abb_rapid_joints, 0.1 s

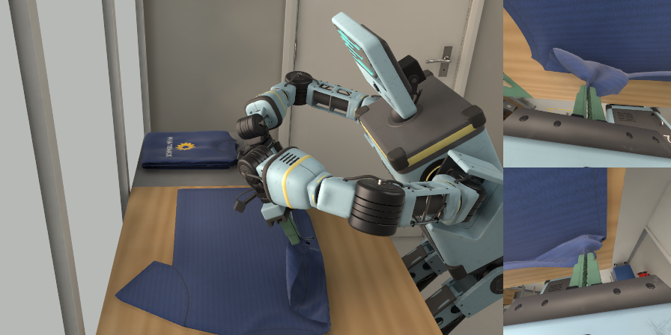R joints 132 42 -103 102 -56 99 -120, 413 -210 74, -55 1 -83, -1 -100 0, 4. L joints 142 37 -106 93 121 -109 37, 462 236 140, -45 16 -88, -31 -95 -1, 4. Torso joints 321. Base. Camera 693 1301 874, -10 -89 -45, -99 10 3
T_ROB_R: MoveAbsJ [131.6,42.3,-103.0,101.7,-56.3,99.5,-120.5], vmax, fine, tool0;
T_ROB_R: g_MoveTo 4.0;
T_ROB_L: MoveAbsJ [142.3,37.3,-106.1,93.1,121.4,-108.8,37.5], vmax, fine, tool0;
T_ROB_L: g_MoveTo 4.4;
Set_torso [320.8];
Set_base [0.0,0.0,0.0];

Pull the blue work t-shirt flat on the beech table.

T_ROB_R: MoveAbsJ [129.8,39.8,-103.6,95.8,-53.2,102.8,-123.2], vmax, fine, tool0;
T_ROB_R: g_MoveTo 6.3;
T_ROB_L: MoveAbsJ [142.9,32.2,-111.2,86.5,123.2,-110.5,30.2], vmax, fine, tool0;
T_ROB_L: g_MoveTo 6.1;
Set_base [0.2,0.0,0.0];
